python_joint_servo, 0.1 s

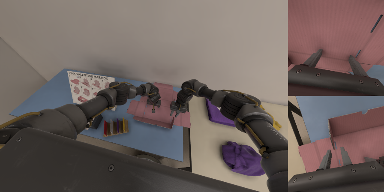R joints 68 13 -94 61 -75 -2 138, 518 -131 75, -19 10 -98, 2 100 10, 30. L joints 62 -2 -97 45 -52 -26 126, 608 41 17, 28 -2 -96, 8 100 0, 85. Torso joints 826. Base. Camera 119 19 774, 60 14 -79, 23 -97 0
right.servo_j([1.193, 0.225, -1.647, 1.070, -1.310, -0.030, 2.410])
right.gripper.move(0.030)
left.servo_j([1.080, -0.032, -1.700, 0.784, -0.903, -0.445, 2.202])
left.gripper.move(0.085)
torso.move(0.826)
base.move(0.000, 0.000, 0.000)

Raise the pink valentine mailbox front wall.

right.servo_j([1.267, 0.286, -1.711, 1.232, -1.250, 0.037, 2.413])
left.servo_j([1.063, -0.050, -1.711, 0.725, -0.875, -0.417, 2.171])
left.gripper.move(0.086)
